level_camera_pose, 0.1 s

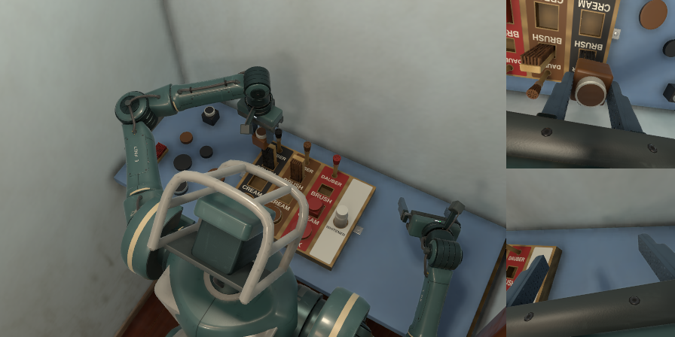R 349 1242 647, 5 55 84, 97 19 -18, 110. L -57 1171 847, 0 100 1, -81 0 58, 41. Base. Camera 1369, -6 84 53, 100 7 0
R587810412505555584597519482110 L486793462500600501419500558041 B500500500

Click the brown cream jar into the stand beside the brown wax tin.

L493792450500600501417500556029
